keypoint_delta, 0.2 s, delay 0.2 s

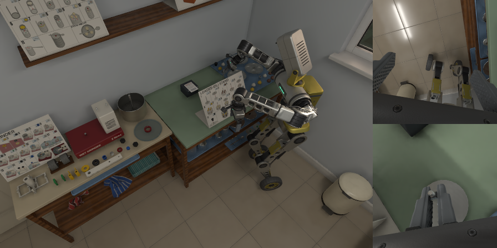R 284 1207 1590, -64 77 -7, -10 1 99, 9. L 248 989 843, 0 100 0, -12 0 99, 110. Base. Camera 2154, -2 76 64, 100 3 0

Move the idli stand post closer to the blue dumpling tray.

R500500500501500483498500517 L500500500 B500500500
